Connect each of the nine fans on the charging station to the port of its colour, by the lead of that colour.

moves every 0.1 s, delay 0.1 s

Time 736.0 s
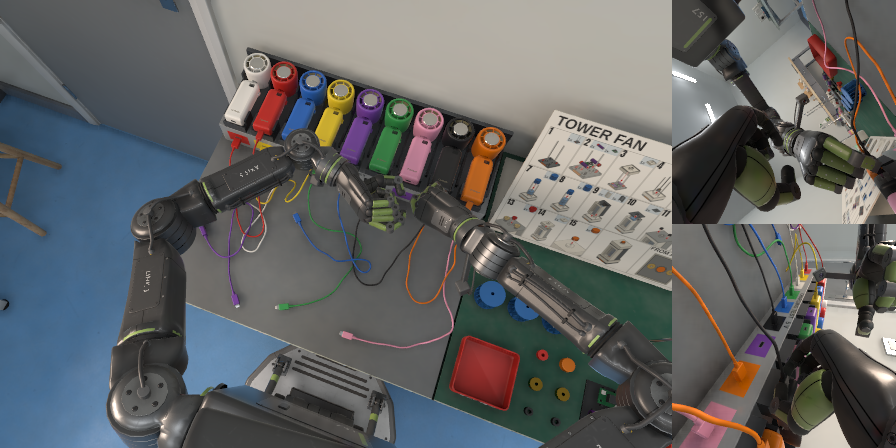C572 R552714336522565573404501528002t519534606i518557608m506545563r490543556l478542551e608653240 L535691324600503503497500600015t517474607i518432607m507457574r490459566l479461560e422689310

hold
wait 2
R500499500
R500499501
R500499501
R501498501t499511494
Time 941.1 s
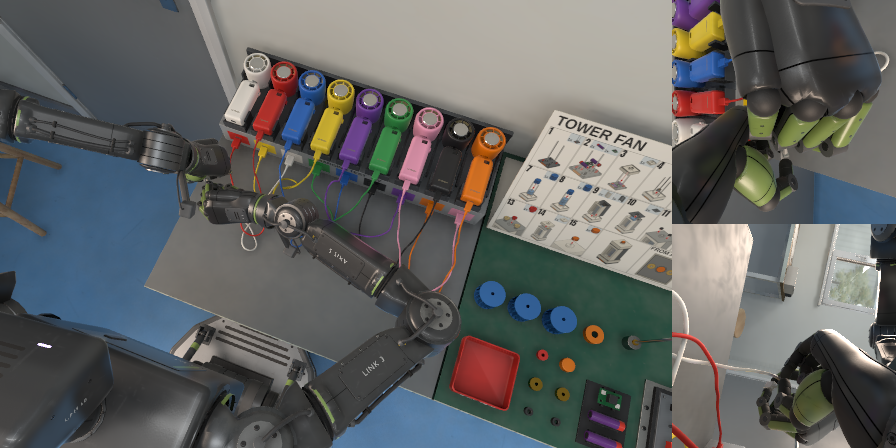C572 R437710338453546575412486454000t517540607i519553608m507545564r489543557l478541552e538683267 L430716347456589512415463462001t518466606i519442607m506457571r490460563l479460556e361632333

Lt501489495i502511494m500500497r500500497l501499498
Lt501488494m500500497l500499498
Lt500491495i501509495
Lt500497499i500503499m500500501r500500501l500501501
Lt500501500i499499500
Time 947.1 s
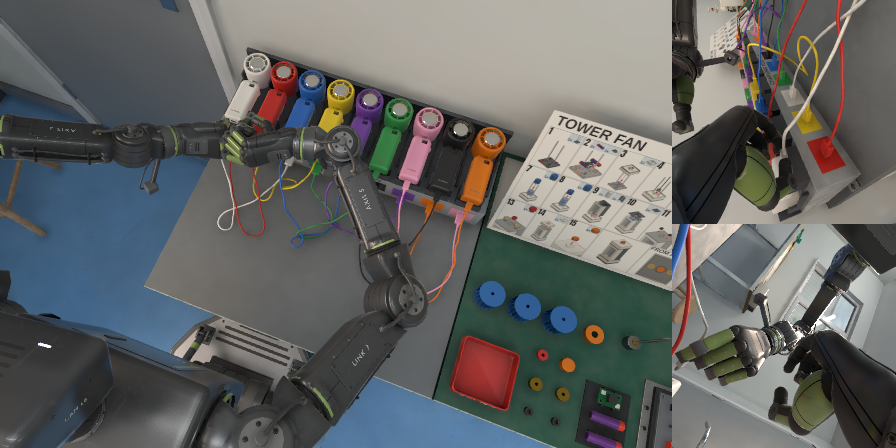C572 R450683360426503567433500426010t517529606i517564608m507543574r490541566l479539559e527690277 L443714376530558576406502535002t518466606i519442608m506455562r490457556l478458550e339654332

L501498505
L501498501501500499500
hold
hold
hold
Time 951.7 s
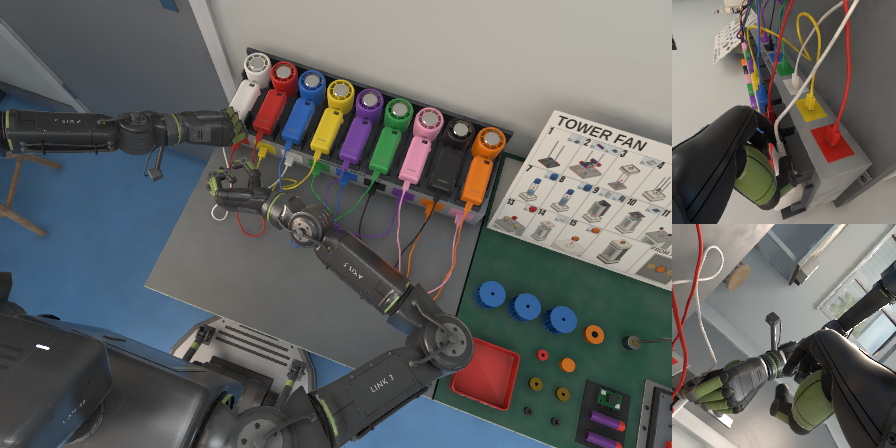C572 R446691343461501592409517462005t518532607i518561608m506544574r490540566l479539559e544679260 L444714381529557577407500536000t519463605i519443607m506455562r490457556l478458551e343652333

R492502492501504498500
R494504493500507497500
R494509496499511495500
R493514499498515492500 Lt501480488
R490516500498516491500
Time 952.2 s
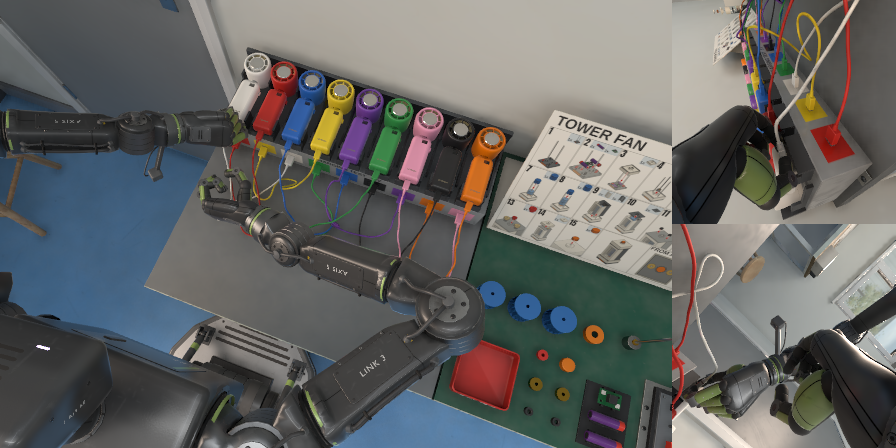C572 R443694340476503597406523476005t518532607i518562608m506544574r490540566l479539559e536647273 L444714381529557577407499536000t519463605i519443607m506455562r490457556l478458551e343652333

R486519502496520489500
R483523506495523488500e439486544
R485525513495522487500e448507537 L500499502
R489523521496520489500e459521529
R494518526497515492500e476526519
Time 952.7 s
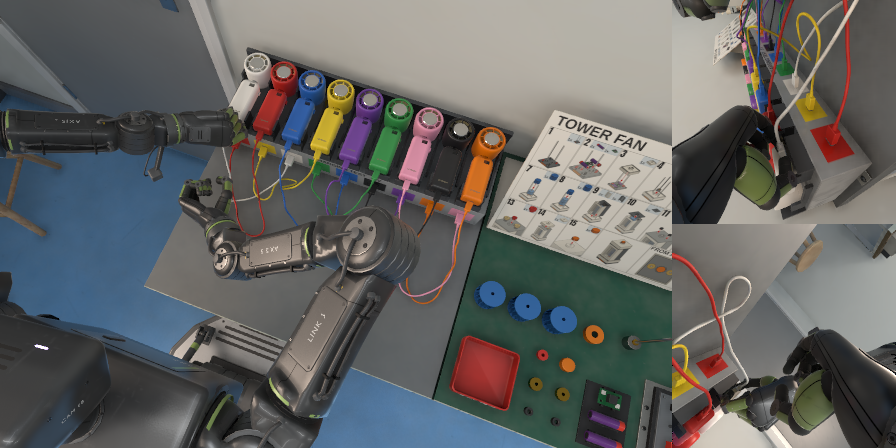C572 R437707345515510598410544509005t518532607i518562608m506544574r490540566l479539559e509644293 L444714381530557577407500536000t519463605i519443607m506455562r490457556l478458551e343652333

R499513527498510494500e489528511
R502510525499508496500e494525507
R502508520499506497500e494520505
R501504510e498512502
Re501505500
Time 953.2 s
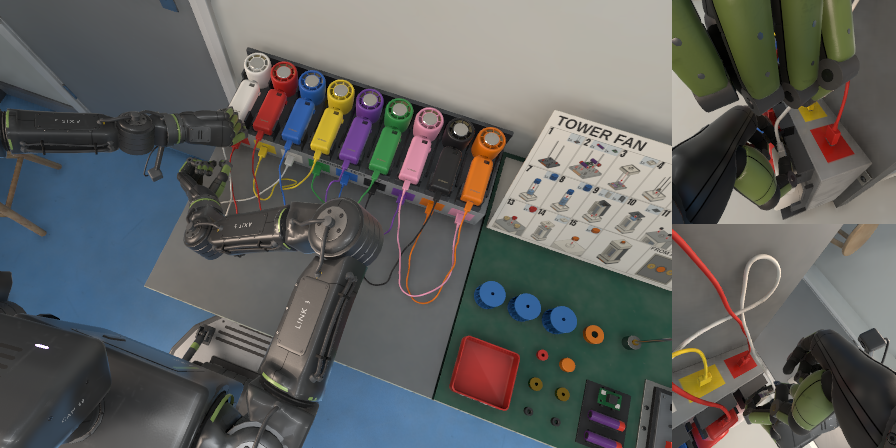C572 R437714358533510594418553523005t518532607i518562608m506544574r490540566l479539559e504655297 L444714381529557577407500536000t519463605i519443607m506455562r490457556l478458551e343652333

R501499499500500500500
hold
hold
hold
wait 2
R501498500 Lt500480489i505522484
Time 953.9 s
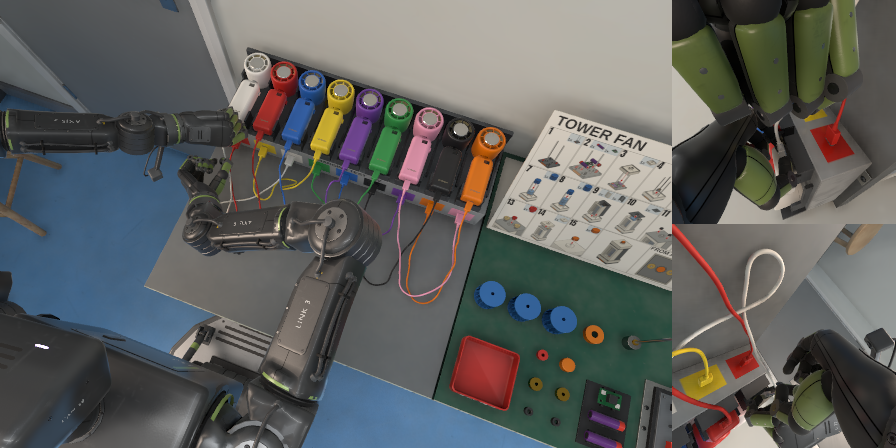C572 R437714359533510594418553523005t518532607i518562608m506544574r490540566l479539559e504655297 L444714381529557577407500536000t519463605i519443607m506455562r490457556l478458551e343652333

hold
R501499499
hold
hold
R503501504
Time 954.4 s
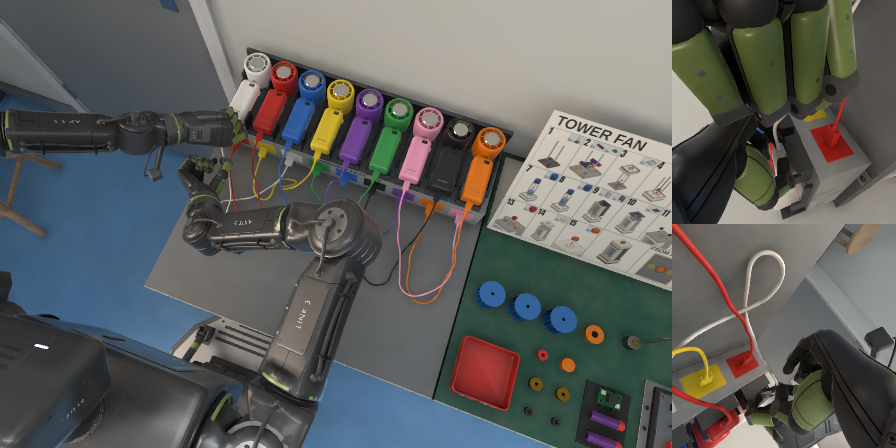C572 R437714359533510594418553523005t518532607i518562608m506544574r490540566l479539559e505655297 L444714381529557577407500536000t516463605i519443607m506455562r490457556l478458551e343652333

R504503509e505510499
R505504511e505513499
R505503510e503512499
hold
R501500500
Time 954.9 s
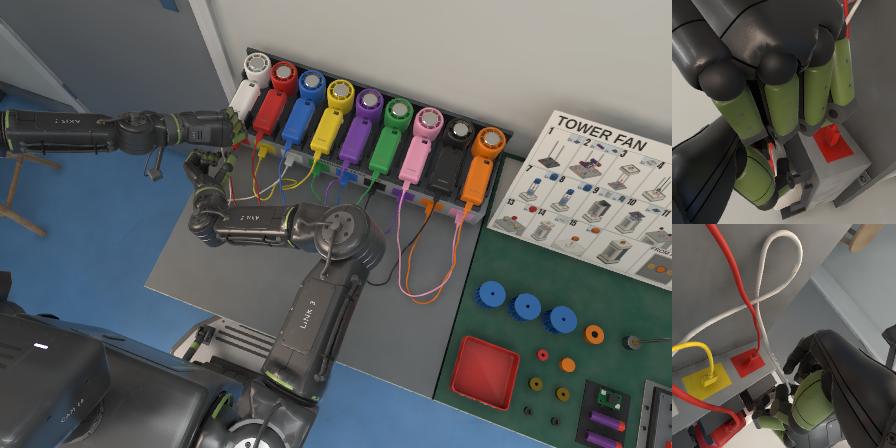C572 R439716364533511594418553523005t518532607i518562608m506544574r490540566l479539559e507660296 L444714380529557577407500536000t516463604i519443607m506455562r490457556l478458551e343652333

hold
Rt500505499i500495500
hold
Rt500504500i501495500 Lt504481490
Ri501495500
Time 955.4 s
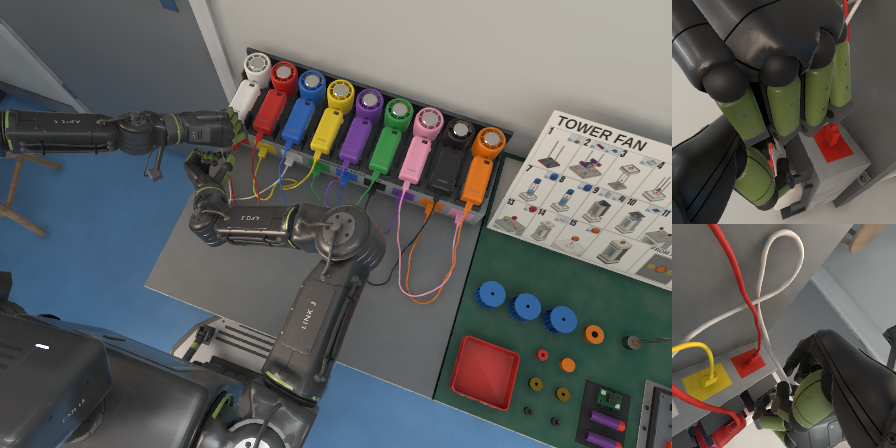C572 R439715364533510594418553523000t518537606i518557608m506544574r490540566l479539559e507660296 L444714380529557577407500536000t516463605i519443607m506455562r490457556l478458551e343652333

Ri501495500
Rt500501500i500495500
Rt500502500i500495499
Rt500504500i501495499
Rt500505499i501495498
Rt500503499i501498499
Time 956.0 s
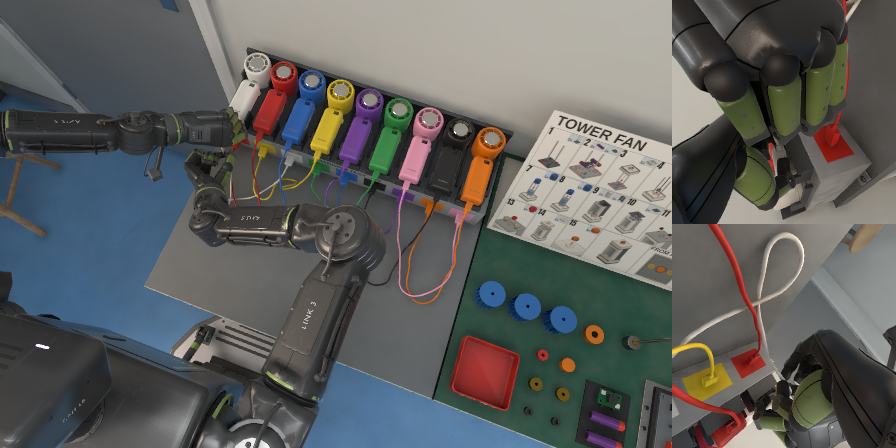C572 R439715364533511594418553523000t518538608i519552609m506544574r490540566l479539559e507660296 L444714380529557577407500536000t517463605i519443607m506455562r490457556l478458551e343652333

Rt500504497i500496497m500500499r500501499
Rt500507495i501493495m500500497r500500497l500500498
R501499500t501510494i502490494
R499499501m500500497r500500497l501500497
R498499503m500500497r500500497
Rm500500497r500500497l501501498
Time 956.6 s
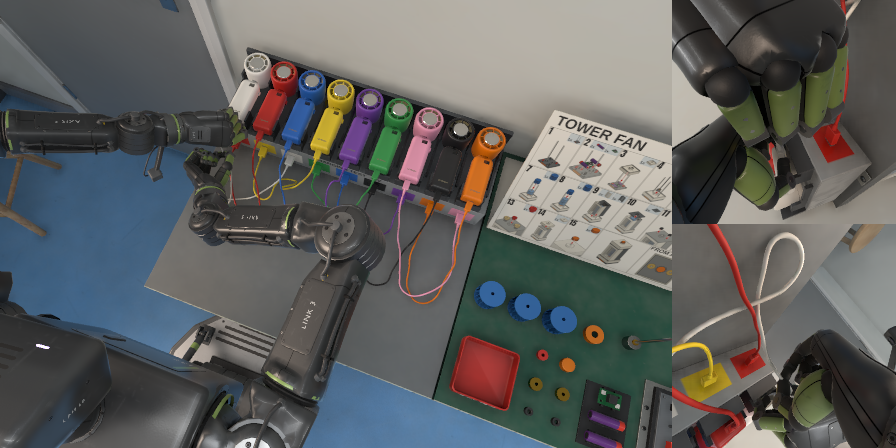C572 R439715365533510594418553523000t518540606i519550607m506544570r490540562l479539556e506660297 L444714380529557577407500536000t517463605i519443607m506455562r490457556l478458551e343652333

Rm500500497r500500497l500500498
Rm500500497l500500498
Rm500500497r500501497l500500498
Rm500500497l500501498 Lt503482491i504521485l501500499
Rm500500497r500501498l500501498 L501499501t503485493i504518487
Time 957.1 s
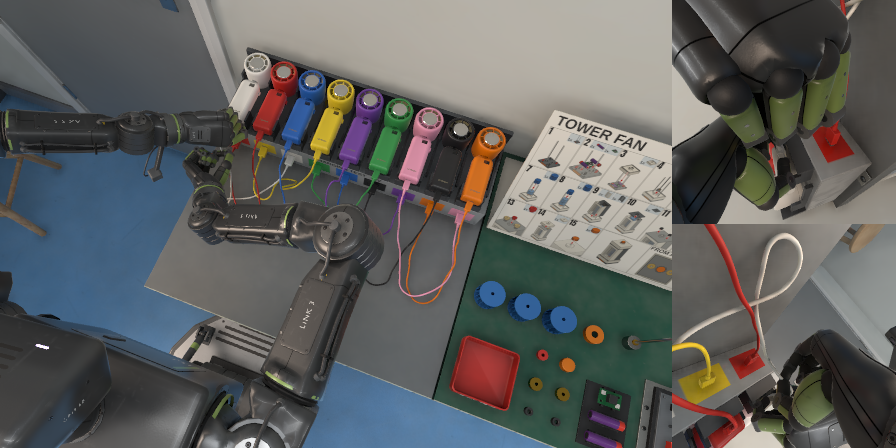C572 R438715365533510594418553523000t518540606i519550607m506544566r490540558l479540553e506660297 L444714381529557577407500536000t517464605i519443607m506455562r490457556l478458551e343652333

Rr500501498 L501499499t502489496i502514492
Rm500501498r500501499l500501499 Lt501496499i501505498l500500501
Rr500501499l500501499 Lt500500499i500499500
Rr500502499 Lt500503501i499497500
Lt500503500i499497500
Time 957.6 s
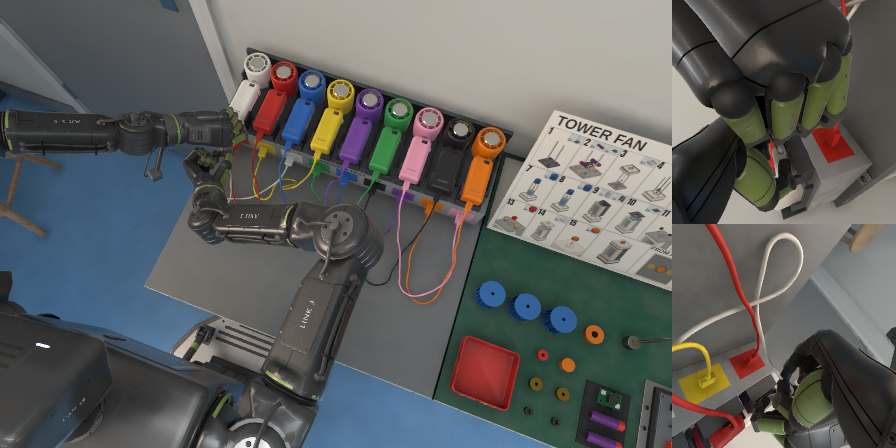C572 R439716365533511594418553523000t518540606i519550607m507545563r490542556l478542551e506660297 L444713380529557577407500536003t517466605i519441607m506455562r490457556l478458551e343652333

hold
Lt500501499
Rr499500500
L500498498
L500498497
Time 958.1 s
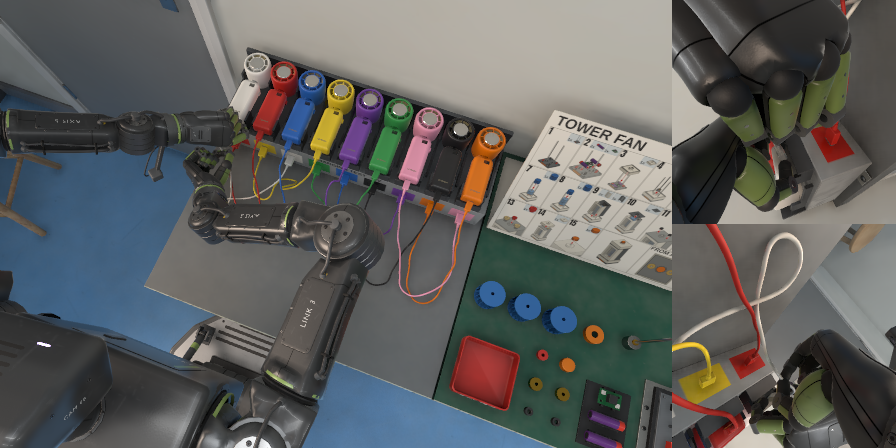C572 R439716365533511594418553523000t518540606i519550607m507545563r490543556l478542551e506660297 L444714381529557577407499536006t517468605i519439607m506455562r490457556l478458551e343652333

L499499496
hold
hold
hold
hold
hold
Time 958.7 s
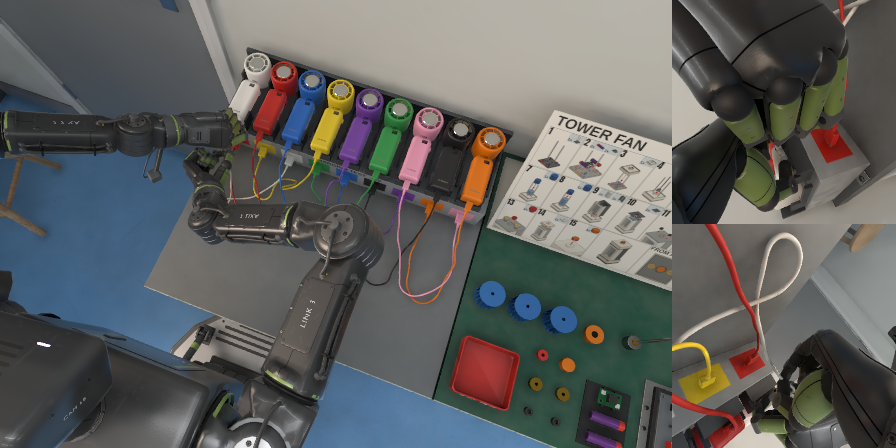C572 R439716365533511594418553523000t518540606i519550607m507545563r490543556l478542551e506660297 L444714380529557577407499536006t517468605i519439607m506455562r490457556l478458551e342652333

L502498498
hold
hold
hold
L499498497499500500500t500503501i499496500m500501505r500501502l501502502
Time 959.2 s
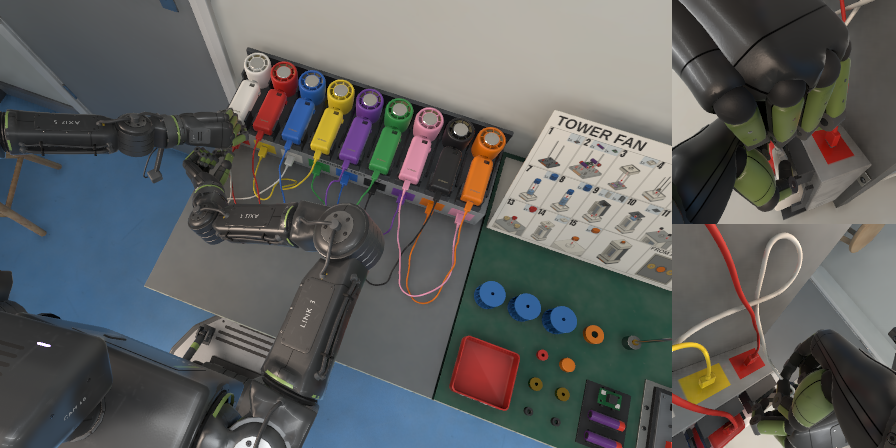C572 R439716365533511594418553523000t518540606i519550607m507545563r490543556l478542551e506660297 L444714380529557577407499536006t517468605i519439607m506455562r490457556l478458551e342652333

L499498495498500500500m500502507r500502506l500501503
L498498494497501499500t500503501m500502508r500501504l501502506
L497498494495501499500t500501501m500500506r500501503
L497497493494501499500m500499505r500502504l500500503
L497497492493502498500r500501505l500500503
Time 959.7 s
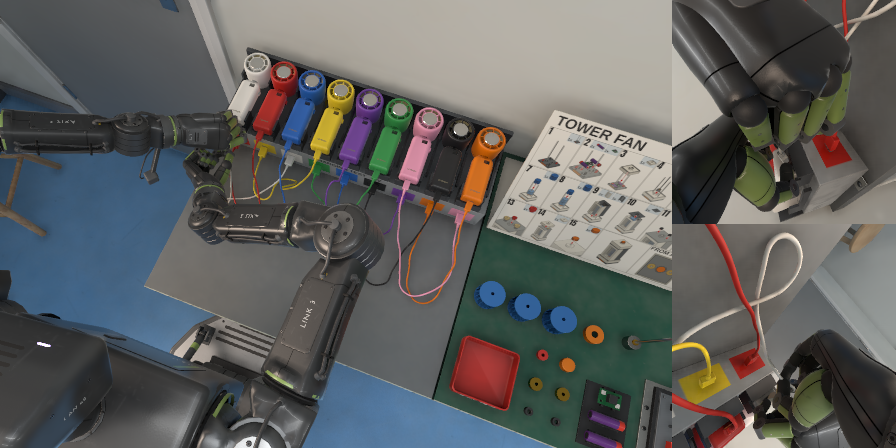C572 R439716365533511594418553523000t518540606i519550607m507545563r490543556l478542551e506660297 L443713377531562573407503537010t517471606i518435607m506457572r490459561l479461557e341649332

L497498493493502498500t501499500i500500501r500500502
L497498494493502498500r500500502
L499498495t500499500
hold
hold
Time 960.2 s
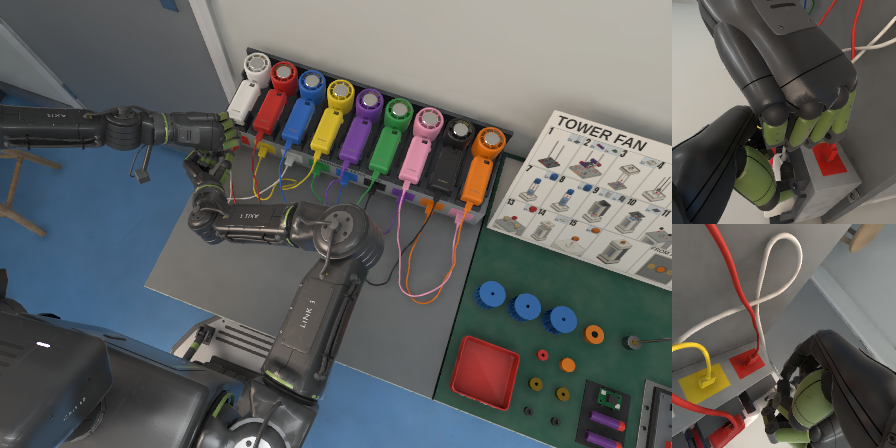C572 R439716365533511594418553523000t518540606i519550607m507545563r490543556l478542551e506660297 L441713374535568565408510539010t518471607i518435608m506456574r490460566l478461560e341645331

Lt500496500i500505500
hold
Lt500496500i500506500
Li501506500
Lt500498500i501506500
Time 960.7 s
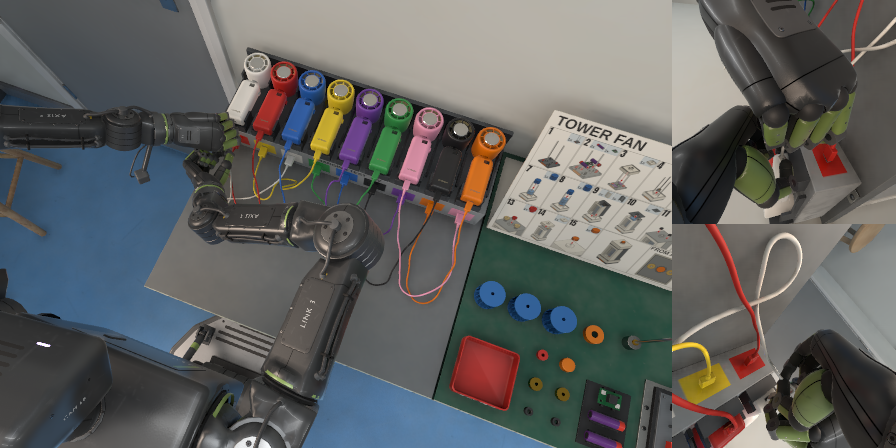C572 R439716365533511594418553523000t518540606i519550607m507545563r490543556l478542551e506660297 L442713374535568565408510539002t517466607i518442609m507456574r490460566l478461560e341645331

Lt500501499i500501499
Lt501497497i501504497m500500499r500499499l501500499
Lt501492495i501508495m500500497r500500497l501500497
L500499499t501489494i502510494
Lm500500497r500500497l501500497
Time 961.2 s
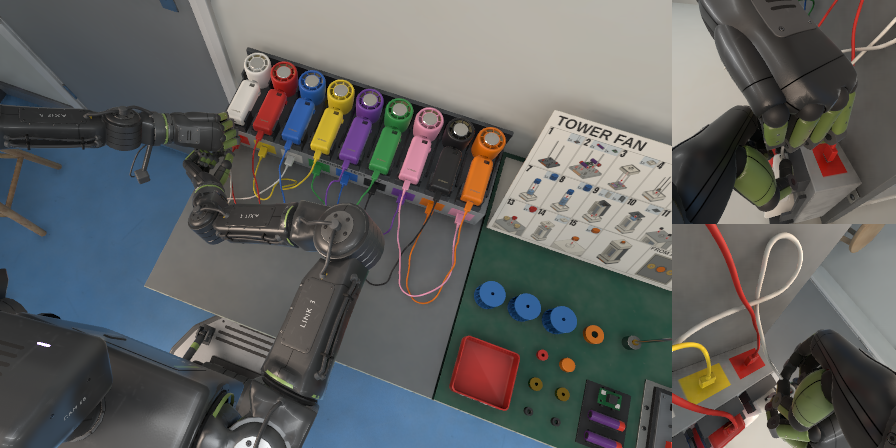C572 R439716365533511594418553523000t518540606i519550607m507545563r490543556l478542551e506660297 L442713374535568565408510539002t518467606i518443608m507456572r490460563l479461557e341645331

Lt501488494i502512493m500500497r500500497l501500498
Lm500500497r500500497l501500498
Lm500500497r500500497l500500498
hold
R500500499 L501499498501500500500m500500497r500499497l500500498
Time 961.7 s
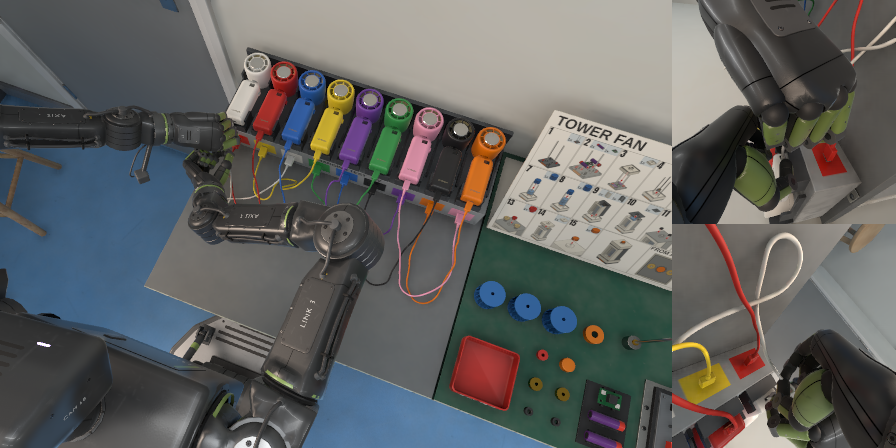C572 R439716365533511594418553523000t518540606i519550607m507545563r490543556l478542551e506660297 L441713374535568565408510539002t518467607i519443608m507456567r491460559l479461554e341645331

R501501499501500500500 L501499498503499500500
R501502499502500500500 L501500498505499501500m500500497l500499498
R502503499502500500500 L501500498507499501500
R502504499502499500500 L501501497509498501500m500499498r499499499
R502504500502499500500e504513497 L500501498509498500500
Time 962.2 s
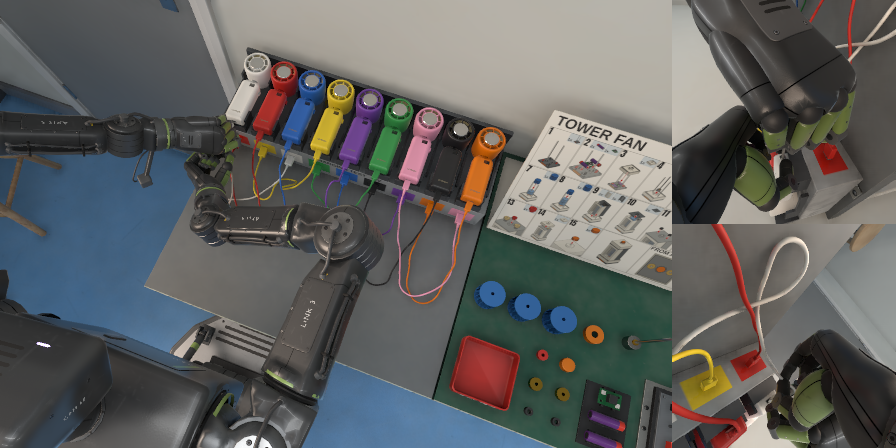C572 R439717365532508594418552523000t518540606i519550607m507545563r490543556l478542551e506662296 L442713374532561572407505538002t518467607i519443608m507456564r490459557l479460552e338652331

R502503500502500500500e505518497 L500500498509498500500r499498499l500499499
R502503500502500500500e505515497 L501500498508498501500
R501502500502500500500 L501500498506499501500
R501501500502500500500 L501500498504499500500
hold
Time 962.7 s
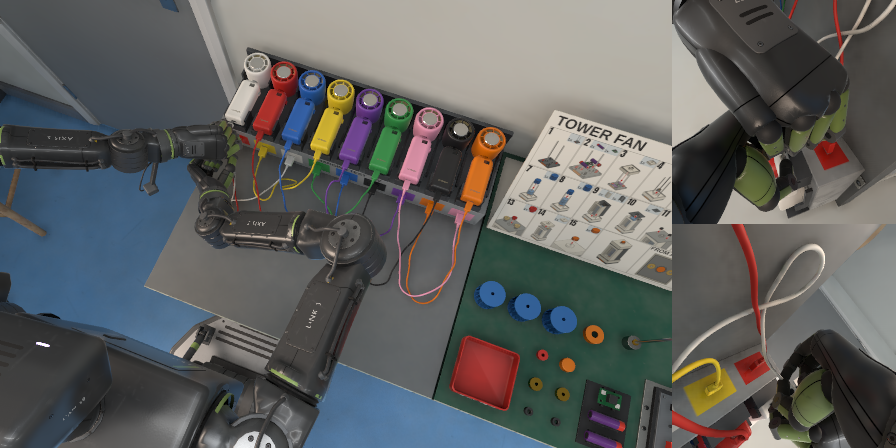C572 R439719366532505595418551525000t518540606i519550607m507545563r490543556l478542551e508669295 L442713374530551581406499535002t518467607i519443608m507455563r490458556l478459551e336659331

hold
hold
R501499498500498500500
R501499498500496500500
R501499499500493500500
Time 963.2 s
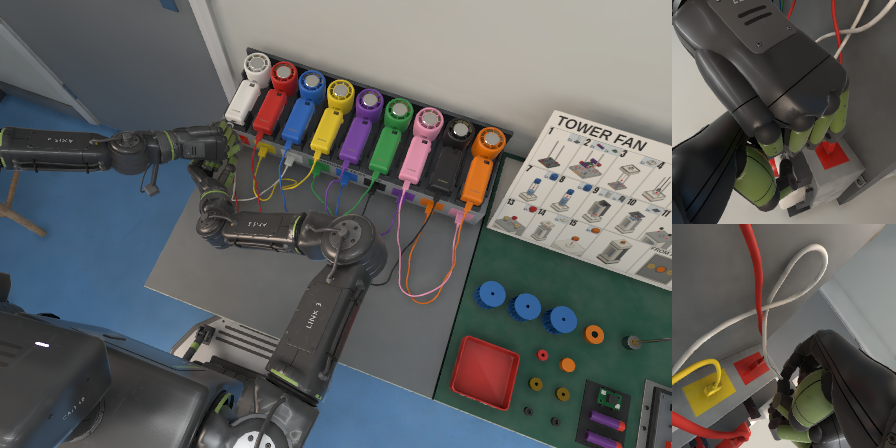C572 R439719365529505596417551523000t518540606i519550607m507545563r490543556l478542551e509669295 L442714374530551581406499535002t518467607i519443608m507455563r490458556l478459551e336660331

R501499499500491500500
R502499498500491500500
R502498499500491500500 L500498499
R501498499500493500500
R501499499500495500500
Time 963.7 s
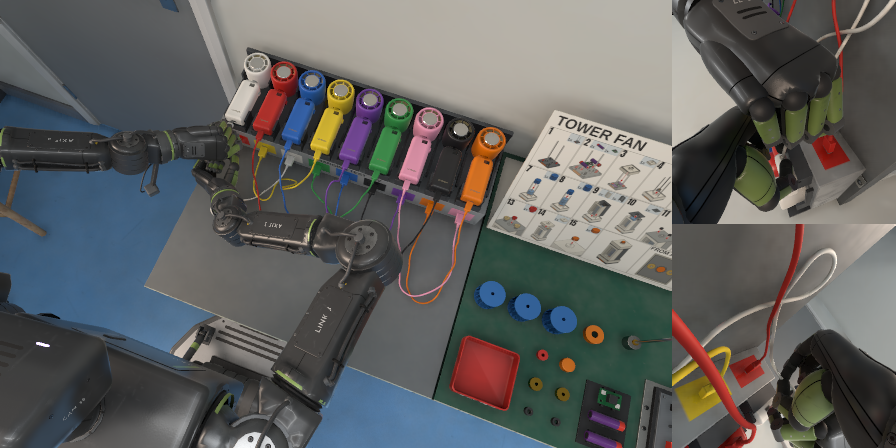C572 R439719365514505599415552509000t518540606i519550607m507545563r490543556l478542551e515667292 L442713374530551581406499535002t518467607i519443608m507455563r490458556l478459551e336659331

hold
hold
hold
L501500498
R501500498 L502501498
R502500498
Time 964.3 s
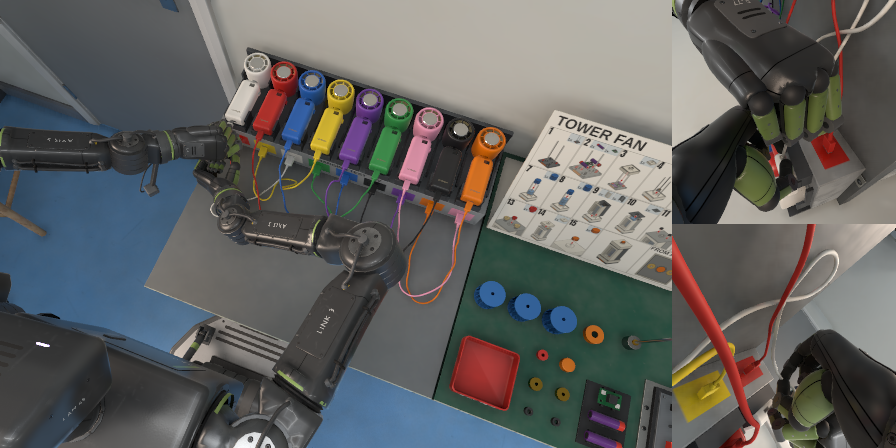C572 R439719365511505599415552507000t518540606i519550607m507545563r490543556l478542551e516667292 L442714374530551581406499535002t518467607i519443608m507455563r490458556l478459551e336660331

R502500498 L502500498
hold
R501500499 L501500498
hold
hold
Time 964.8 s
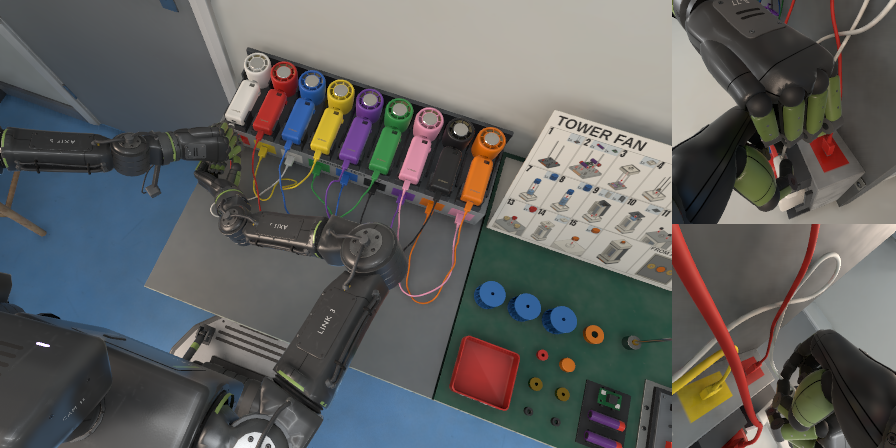C572 R440720365511505599415552507000t518540606i519550607m507545563r490543556l478542551e516668291 L442714374530551581406499535002t518467607i519443608m507455563r490458556l478459551e336660331

Lt501487492i502512494r500499500
hold
hold
L501498499
R501498499 L501498500
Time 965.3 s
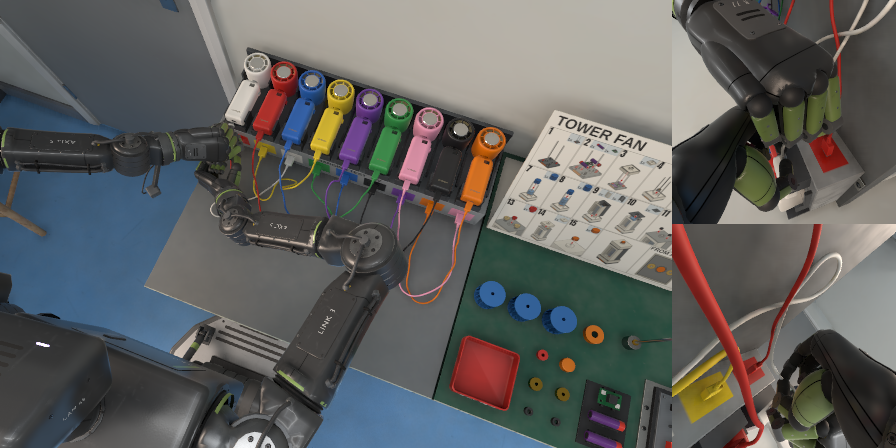C572 R440720365511505599415552507000t518540606i519550607m507545563r490543556l478542551e516668291 L442714374530551581406499535002t518466607i518443609m507455563r490457556l478459551e336660331

R501498500
L501499500
R501498500
L501498500
R501499500 Lt501488494i503513492
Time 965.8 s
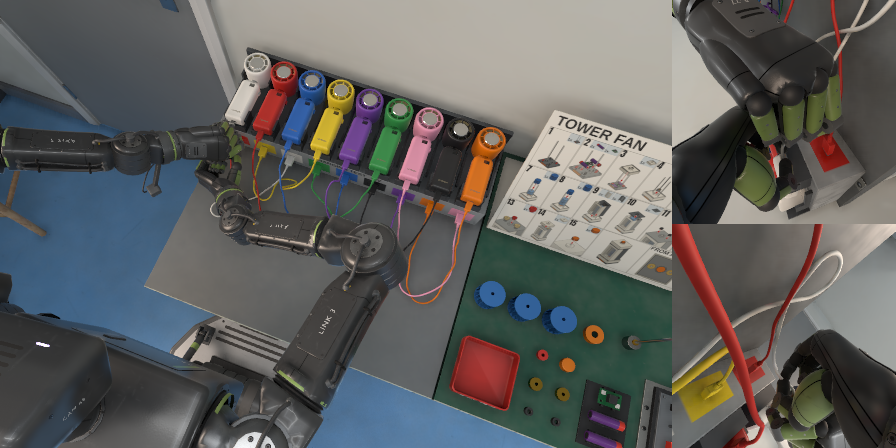C572 R440720366511505599415552507000t518540606i519550607m507545563r490543556l478542551e516668291 L443714374530551581406499535002t518466606i518443610m507455563r490457556l478459551e337660331

hold
R500499500
hold
L501499500
hold
hold
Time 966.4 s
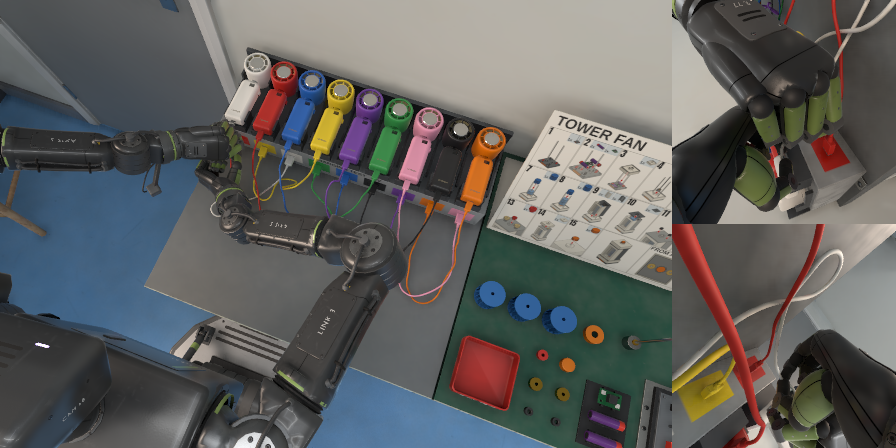C572 R440720366511505599415552507000t518540606i519550607m507545563r490543556l478542551e516668291 L443714374530551581406499535002t518466606i518443610m507455563r490457556l478459551e337660331

hold
R501499498 L500499499
R500499497 L500499498500501500500
L500499498500503500500
R499498498 L500499498500503500500t501489494i503513491
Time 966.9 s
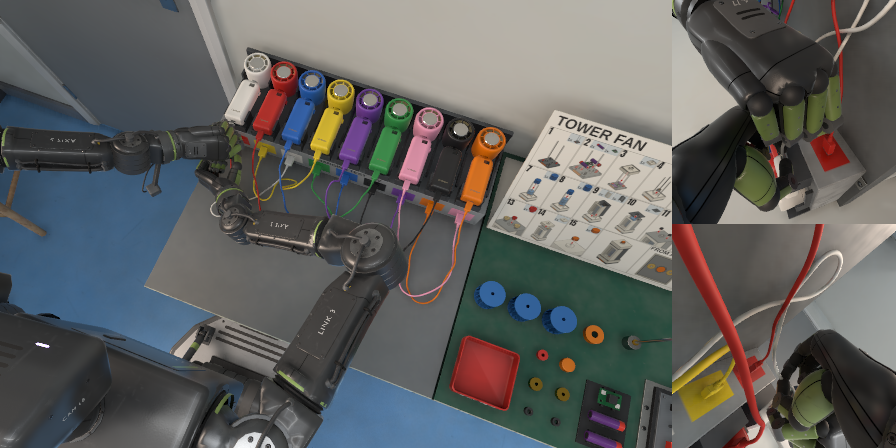C572 R440720366511505599415552507000t518540606i519550607m507545563r490543556l478542551e516668291 L443714374531551580407500536002t518466606i518443610m507455563r490457556l478459551e336660331

L501498498501503500500
hold
L501498499500502501500
hold
L501499499500500500500
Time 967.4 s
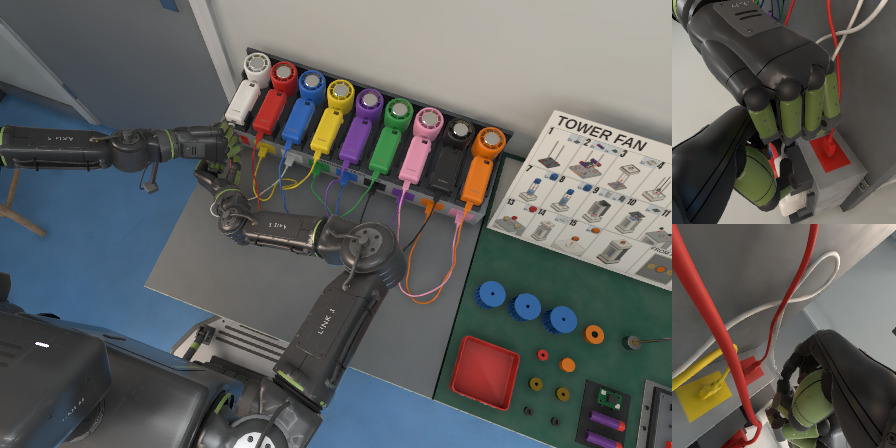C572 R439720365511505599415552507000t518540606i519550607m507545563r490543556l478542551e516668291 L443714374534551579409499540002t519466606i518443609m507455563r490457556l478459551e336658331

hold
hold
hold
R501499500 L501499500
R501499501 L501499501
hold
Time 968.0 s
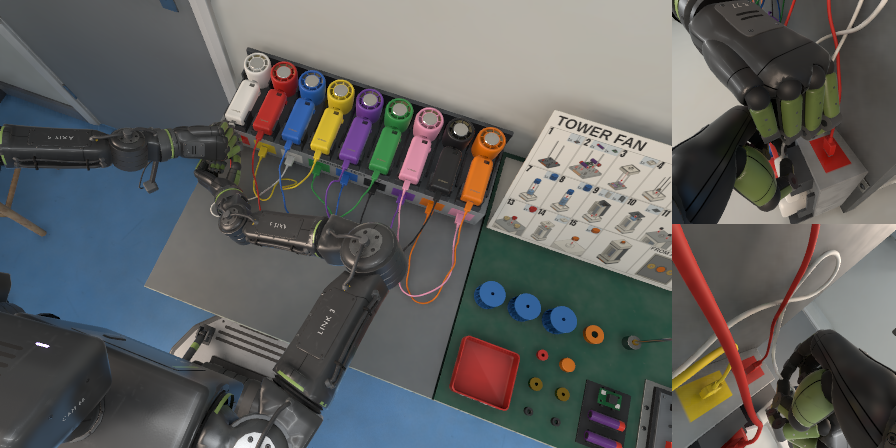C572 R439720366511505599415552507000t518540606i519550607m507545563r490543556l478542551e516668291 L443714374534551579408499540002t519466606i518443609m507455563r490457556l478459551e337659331

R501498500 L501499501t499489495i503513491
L502499501
R501499500
R501499501 L501499501
L501498501
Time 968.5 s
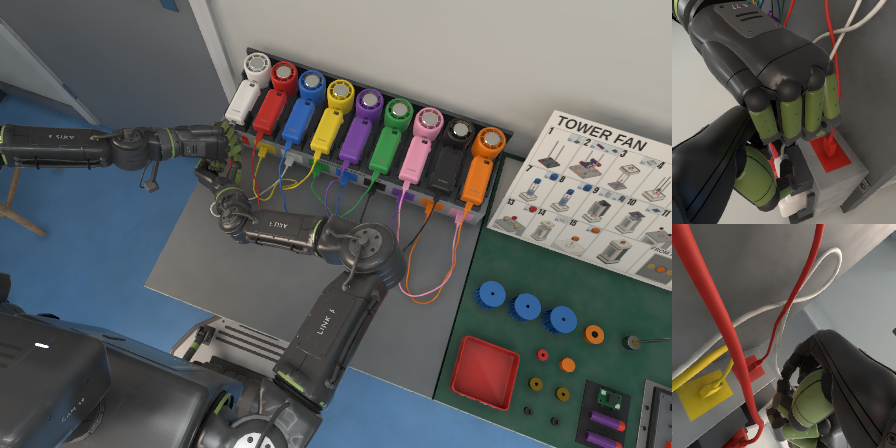C572 R440720366511505599415552507000t518540606i519550607m507545563r490543556l478542551e516668291 L443714374534551579408499540002t518467607i518444608m507455563r490457556l478459551e337659331

L501498501
hold
hold
R499500500 L501499501501502503500
R498500500 L501499501502504504500
